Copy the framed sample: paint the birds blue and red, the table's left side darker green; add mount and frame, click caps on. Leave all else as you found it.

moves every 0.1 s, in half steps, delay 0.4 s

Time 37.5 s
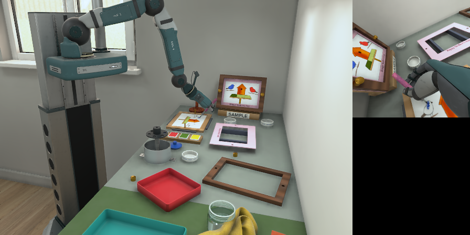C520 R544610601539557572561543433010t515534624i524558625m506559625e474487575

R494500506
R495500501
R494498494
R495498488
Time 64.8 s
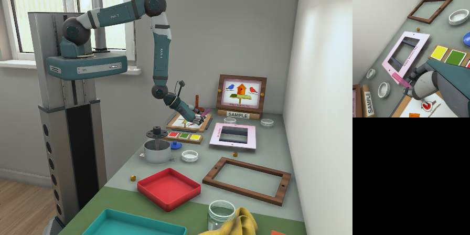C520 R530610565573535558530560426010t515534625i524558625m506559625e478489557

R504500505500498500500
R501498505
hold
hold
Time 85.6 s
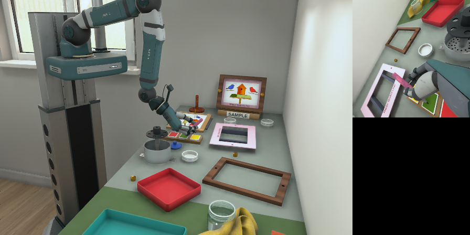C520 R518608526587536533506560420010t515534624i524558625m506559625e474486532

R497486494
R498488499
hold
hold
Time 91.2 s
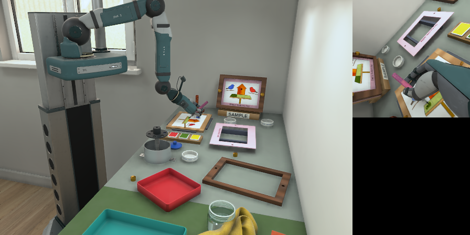C520 R530610593559536572545560434010t515534624i524558625m506559625e475489573

R499500506
hold
hold
hold
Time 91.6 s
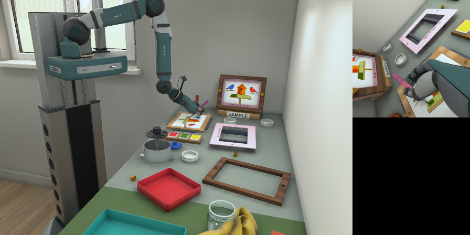C520 R531610596558535573546560435010t515534624i524558625m506559625e475489575

R495500509500498500500
R492500514500496500500
R492500509
R496500500
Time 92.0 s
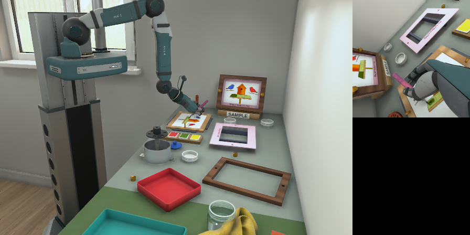C520 R531610597558536574547560435010t515534624i524558625m506559625e475489575

R495500492500502500500
R495500488
R496500486501502498500
R496500486501502498500
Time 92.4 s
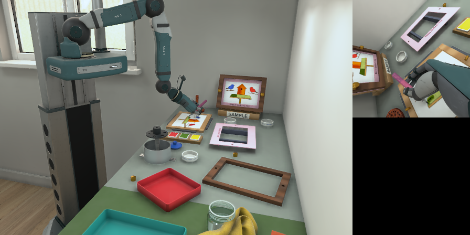C520 R530610599556536574548560435010t515534624i524558625m506559625e475489576

R495500485500502500500
R495498485500502500500
R496498484500504500500
R496500484
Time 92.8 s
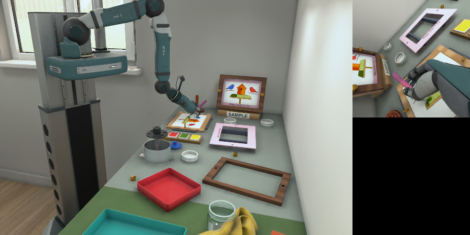C520 R529610596558535574547560435010t515534624i524558625m506559625e475489576

R495500485500502500500
R494500487500502500500
R497500489500502500500
R502500492500502500500
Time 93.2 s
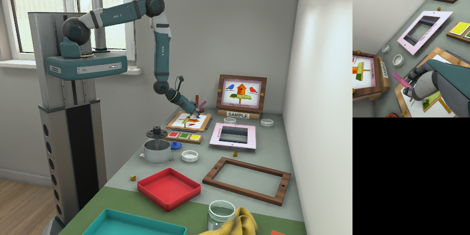C520 R528610593559535572545560434010t515534624i524558625m506559625e475489574

R508500495
R508500498
R509500496
R509500496500502500500
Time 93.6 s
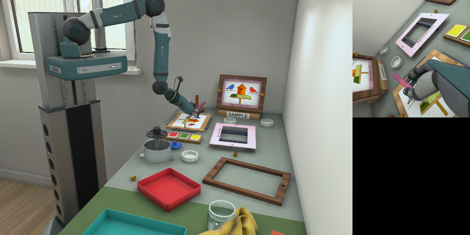C520 R527610591560535572544560433010t515534624i524558625m506559625e475489573

R508500498
R505500503500500500500
R505500508500498500500
R503500511
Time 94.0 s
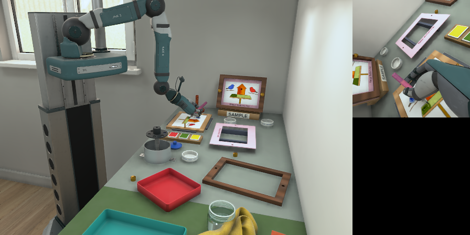C520 R529610590561536571544559433010t515534624i524558625m506559625e476489572

R504500514500498500500
R503498515500498500500
R504498514500496500500
R504500514
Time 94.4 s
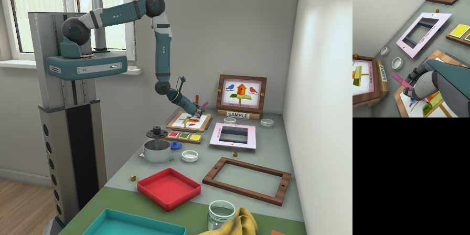C520 R530610591560536571544560433010t515534624i524558625m506559625e476489572

R505500515
R505500512500498500500
R501498510
R497500510500498500500
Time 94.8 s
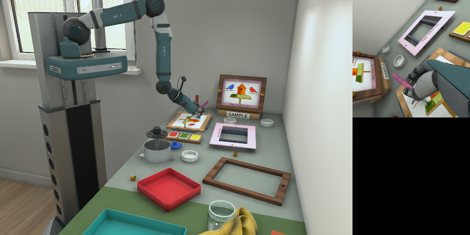C520 R531610594559536572545560434010t515534624i524558625m506559625e475489574

R494500510500498500500
R492500509500498500500
R492500509500498500500
R493500508500498500500
